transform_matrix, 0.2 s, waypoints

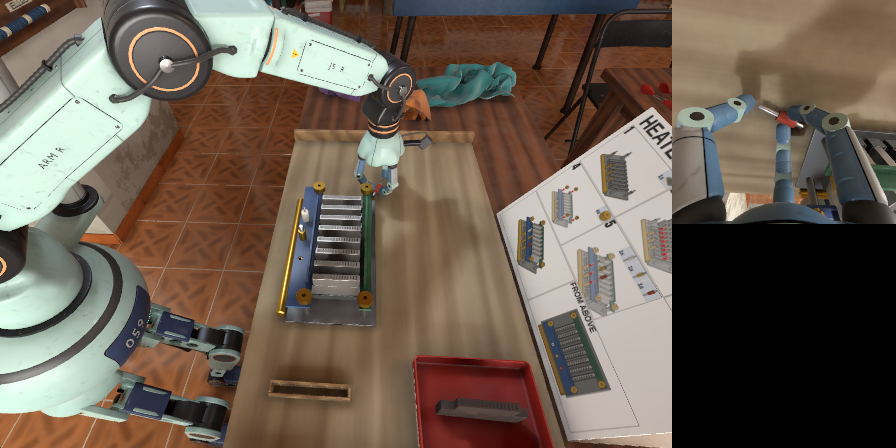R 536 306 30, 0 0 -100, -41 -91 0, 32, tips 0 -45 146, 13 5 146, -12 6 145. Base. Camera 488 -250 566, -6 63 -77, 100 5 -3
matrix: 0.913 -0.409 0.002 0.536 -0.409 -0.913 -0.003 0.306 0.003 0.002 -1.000 0.030; gripper: 0.032; thumb: 0.000 -0.045 0.146; index: 0.013 0.005 0.146; middle: -0.012 0.006 0.145
base: 0.000 0.000 0.000

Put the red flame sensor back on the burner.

matrix: 0.913 -0.409 0.002 0.536 -0.409 -0.913 -0.003 0.306 0.003 0.002 -1.000 0.038; gripper: 0.017; index: 0.007 0.005 0.144; middle: -0.006 0.005 0.143
